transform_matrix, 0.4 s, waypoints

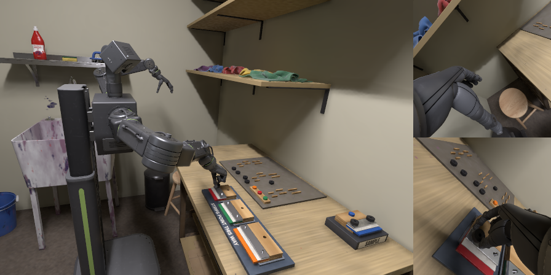R 441 -297 58, 0 0 -100, 100 -2 0, 2, tips -2 29 105, 25 50 105, 5 37 59, -8 35 53, -18 33 48. L 378 449 372, 0 0 -100, -100 0 0, 81, tips 13 10 103, 18 -89 104, 3 -90 105, -11 -90 102, -24 -88 86. Base. Camera 27 -1065 559, 39 87 -31, 92 -40 6
right matrix: 0.025 1.000 0.000 0.441 1.000 -0.025 0.001 -0.297 0.001 0.000 -1.000 0.058; gripper: 0.002; thumb: -0.002 0.029 0.105; index: 0.025 0.050 0.105; middle: 0.005 0.037 0.059; ring: -0.008 0.035 0.053; little: -0.018 0.033 0.048
left matrix: 0.000 -1.000 -0.002 0.378 -1.000 0.000 -0.001 0.449 0.001 0.002 -1.000 0.372; gripper: 0.081; thumb: 0.013 0.010 0.103; index: 0.018 -0.089 0.104; middle: 0.003 -0.090 0.105; ring: -0.011 -0.090 0.102; little: -0.024 -0.088 0.086
base: 0.000 0.000 0.000

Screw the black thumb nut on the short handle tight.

right matrix: 0.025 1.000 -0.002 0.441 1.000 -0.025 0.000 -0.297 0.000 -0.002 -1.000 0.059; gripper: 0.000; thumb: 0.013 0.038 0.103; index: 0.019 0.040 0.101; middle: 0.005 0.037 0.058; ring: -0.008 0.035 0.052; little: -0.018 0.033 0.047
left matrix: 0.000 -1.000 0.000 0.379 -1.000 0.000 -0.001 0.449 0.001 0.000 -1.000 0.372
